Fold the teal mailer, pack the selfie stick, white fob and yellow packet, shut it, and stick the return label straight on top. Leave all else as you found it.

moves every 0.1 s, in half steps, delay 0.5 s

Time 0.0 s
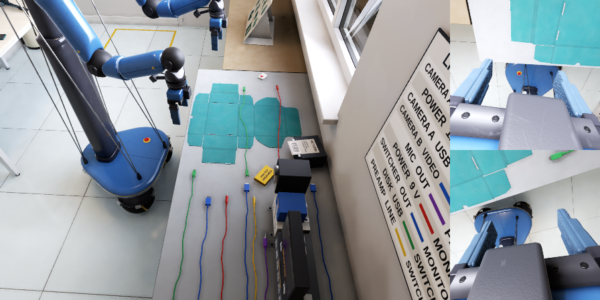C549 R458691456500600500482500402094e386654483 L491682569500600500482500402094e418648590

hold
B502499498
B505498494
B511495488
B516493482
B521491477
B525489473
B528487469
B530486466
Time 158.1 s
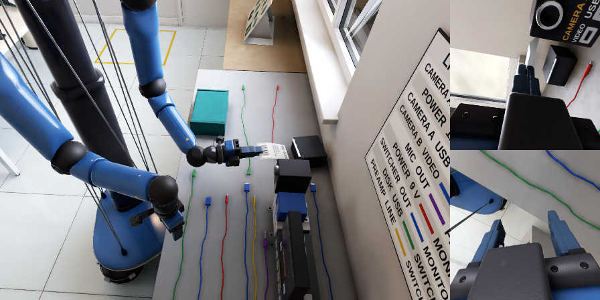C549 R458716353495600507563509423068e389665382 L534703421599500512500600501000e432673474

B469513534
L499498511 B461516542
B455518548
B451519553
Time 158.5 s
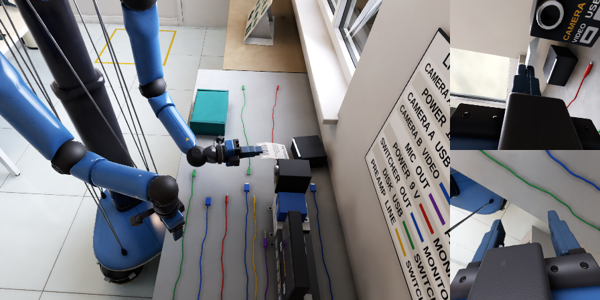C549 R459716353494600507563509423068e389665382 L534703422599500513500600501000e432673475

B448520556
B447521558
B447520558
B450519555
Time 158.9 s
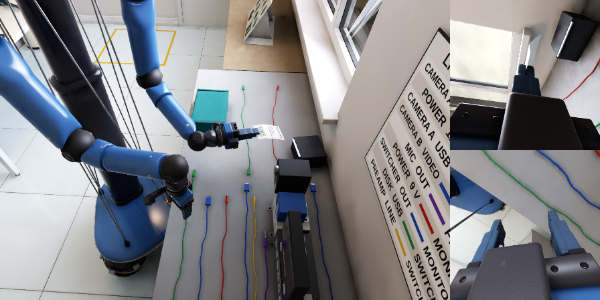C549 R465716379494600506572509431068e392665402 L531703456597500524500600501000e422673500

B453518551
B459517546
B466514538
B474511529
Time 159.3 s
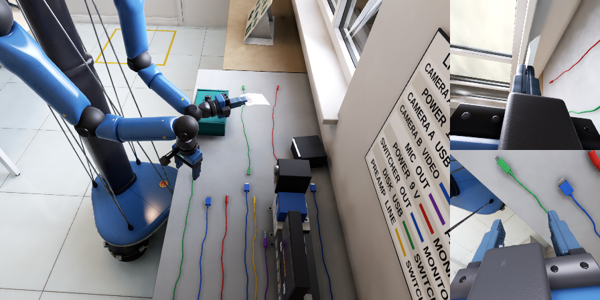C549 R467716417493600505583509444068e392665428 L519703505591500541500600501000e403673529

B482508520
B491504511
hold
hold
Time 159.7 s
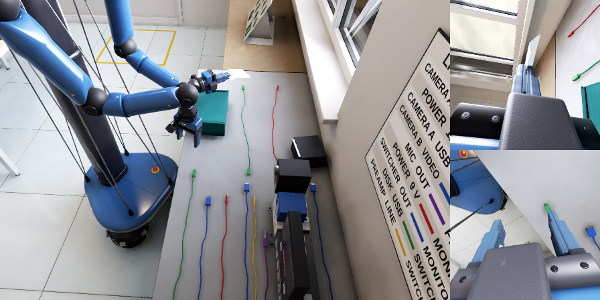C549 R464716448492600503589508456068e389665444 L503703542585500553500600500000e389673546

hold
hold
hold
R502498505501500498493 L496498500
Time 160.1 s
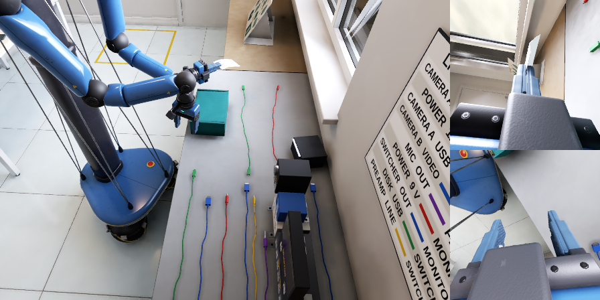C549 R461716462492600503592508462068e387665454 L494703559581500558500600500000e380673555

R518498517508494490500 L490500481499508502500
R537498532516488484478 L483504456498520504500
R558496552528482474500 L468510430497534505500
R574492568534476466484 L456516410497546505500
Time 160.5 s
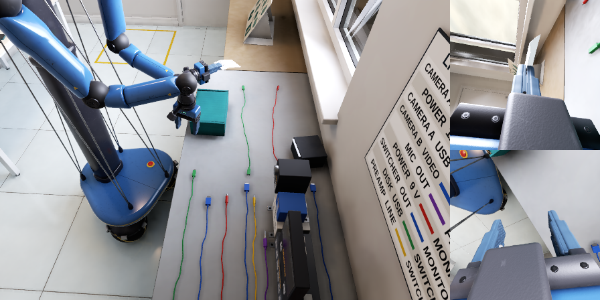C549 R462716461492600503592509462068e387665453 L495703557581499558500600501000e380673555

R580490575537474461500 L447524401498552508500
R580490578538474459485 L444530399498554508500
R580488578537474461500 L444532399499552506500
R574490573535476465497 L448536403499544506500
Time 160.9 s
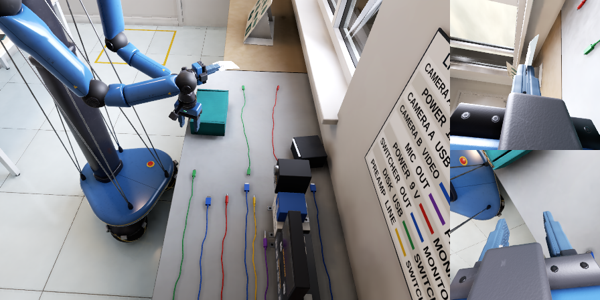C549 R465716465498600509594505467047e387665454 L492703553585501553499600500000e377672557

R552496563525484475500 L460542423497532505500
R527506556514492487500 L474544447498522504500
R511510551 L488546473
R506510547 L496544491502504505500
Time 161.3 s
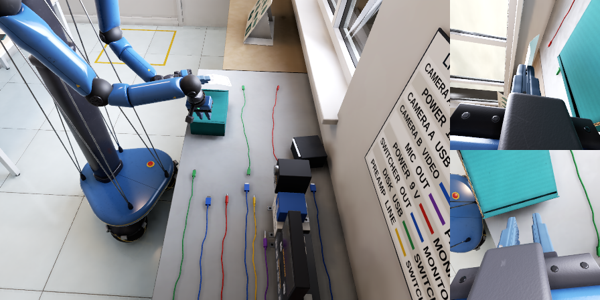C549 R482714481520591537598485484018e391663454 L481708532598507518493600499000e370669569

R503512545 L501530498502502517500
R503514545 L502516501503500531500
R502518542 L502508501504500539500
R501520539 L503504499503500540500
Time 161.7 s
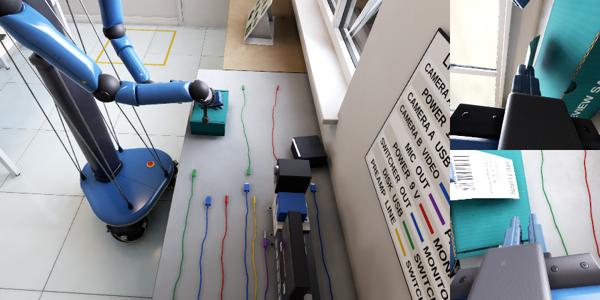C549 R494714495529578556595470492015e398660455 L473717516599510494490599500000e373669574

R502520533 L502504501501500539500
R503518527 L501504498503500536500
R501512514 L499502497502500522500
hold
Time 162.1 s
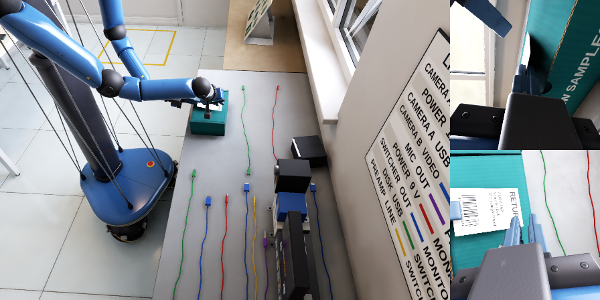C549 R495717505529577556595469492015e400657459 L472724515597523493477597502000e373669573

hold
hold
hold
hold
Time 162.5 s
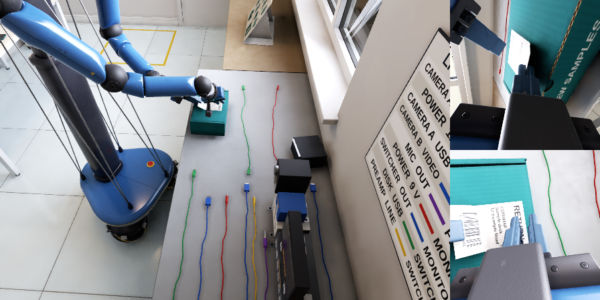C549 R496721513529577556595470492015e403655463 L473725515586550493450587504000e369668572

R501500498
L499500497
hold
L500500500
hold
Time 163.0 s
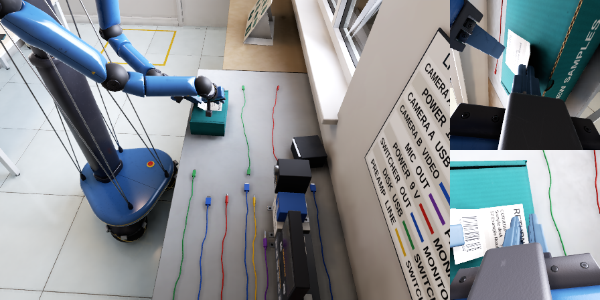C549 R496722513530577556595469492015e403655463 L473725514585552493448585504000e369668572

hold
R500514500
R500528500
R498522499
L500500500499500502514
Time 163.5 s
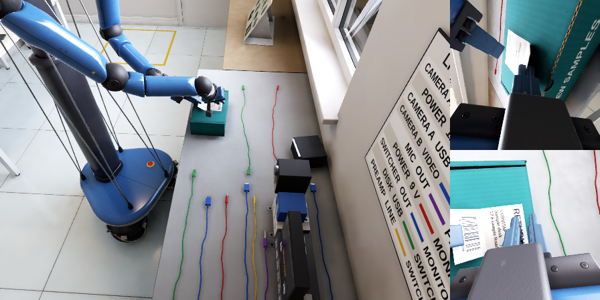C549 R496722513530577556595469492015e403655463 L473725514585553493448585504000e369668572

hold
hold
hold
hold
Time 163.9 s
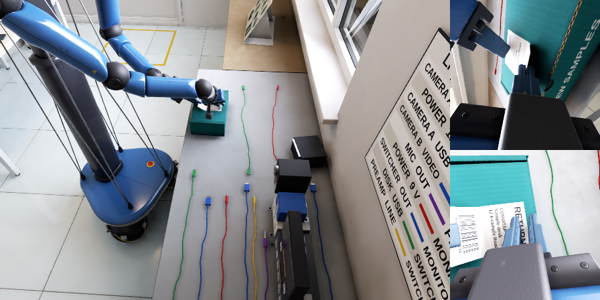C549 R496725513529577557595470492015e405653463 L473725514585553493448585504000e369668572

R500506500498500499500
L497498501
L484488500
L470476504
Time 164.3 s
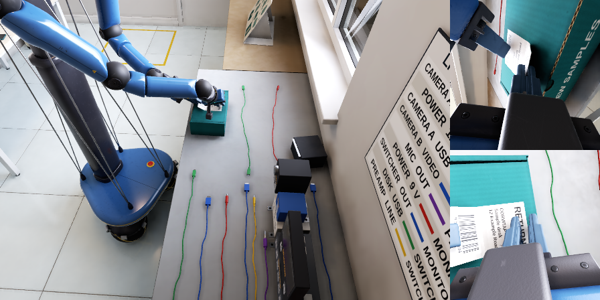C549 R496725513530577557595469492015e405653463 L473725514584553493447585504010e369668571

L467468510
L470466513
L484478509
hold
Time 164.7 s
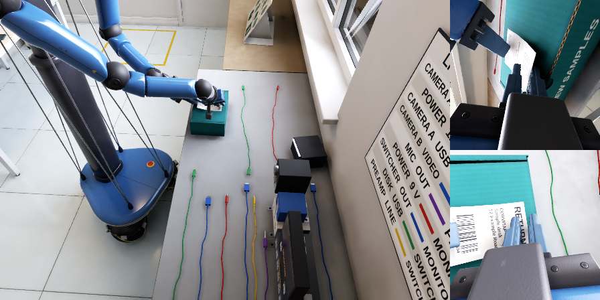C549 R496725513530577556595469492015e405653463 L472724514584553493447585504014e369668572

hold
hold
hold
hold
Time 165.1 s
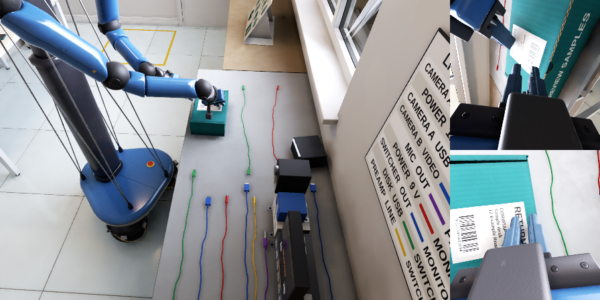C549 R496725513530577556595469492015e405653463 L465718516584553493447585504014e367665579

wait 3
R497492501 L525484530
R490480506 L547466560
R464482512 L552458572
R439494515 L545460568501500498506
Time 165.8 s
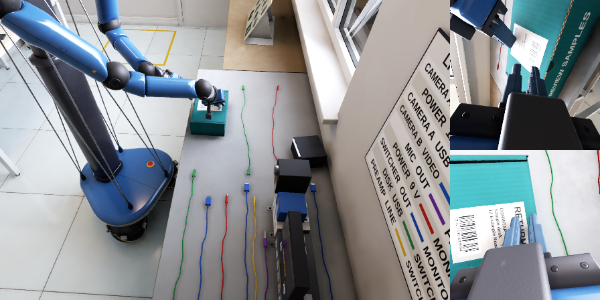C549 R496725513530577556595469492015e405653463 L465717516584553493447585504014e366665580

R453512511 L533468552
R481524506 L523478533501500498526
R497520501 L516488520
L513494514502500501527
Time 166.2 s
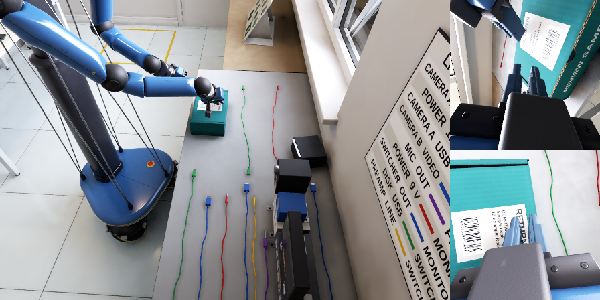C549 R494723514530577556595469492015e403655463 L472713525584554493447584504014e359664575

L509494512
R500502500 L508494511500500500500
R500490500
R493478501
